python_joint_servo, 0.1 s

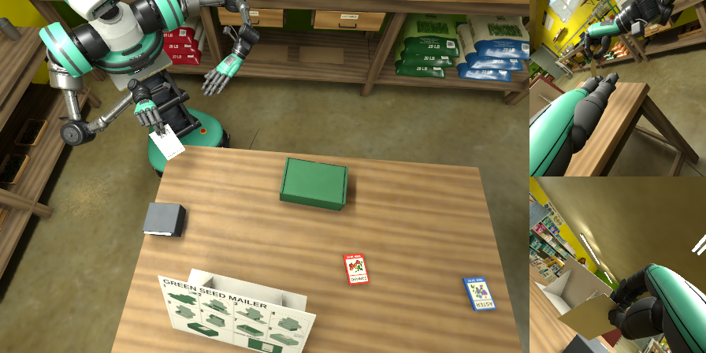R joints 47 35 -60 136 137 88 -120, 517 -93 988, 83 -21 -52, 53 0 85, 0, tips 15 42 123, 24 52 124, 6 52 124, -10 43 56, -22 42 51. L joints 43 77 -24 113 126 -68 -57, 441 220 941, 5 -28 -96, -16 95 -28, 28, tips 55 -104 75, 27 -143 97, 4 -151 106, -18 -145 97, -40 -123 85. Torso joints 179. Base. Camera 1190 -86 1778, -35 21 -91, 60 80 -4
right.servo_j([0.817, 0.612, -1.053, 2.372, 2.399, 1.540, -2.090])
right.gripper.move(0.000)
right.move_thumb(0.015, 0.042, 0.123)
right.move_index(0.024, 0.052, 0.124)
right.move_middle(0.006, 0.052, 0.124)
right.move_ring(-0.010, 0.043, 0.056)
right.move_little(-0.022, 0.042, 0.051)
left.servo_j([0.754, 1.349, -0.427, 1.970, 2.198, -1.191, -0.987])
left.gripper.move(0.028)
left.move_thumb(0.055, -0.104, 0.075)
left.move_index(0.027, -0.143, 0.097)
left.move_middle(0.004, -0.151, 0.106)
left.move_ring(-0.018, -0.145, 0.097)
left.move_little(-0.040, -0.123, 0.085)
torso.move(0.179)
base.move(0.000, 0.000, 0.000)

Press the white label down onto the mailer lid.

right.servo_j([0.818, 0.611, -1.053, 2.371, 2.399, 1.540, -2.090])
right.move_thumb(0.016, 0.055, 0.117)
right.move_index(0.022, 0.045, 0.121)
right.move_middle(0.005, 0.043, 0.119)
right.move_ring(-0.010, 0.043, 0.055)
left.servo_j([0.754, 1.348, -0.427, 1.968, 2.198, -1.191, -0.988])
left.move_index(0.027, -0.144, 0.097)
left.move_middle(0.004, -0.153, 0.103)
base.move(0.012, 0.034, -0.030)
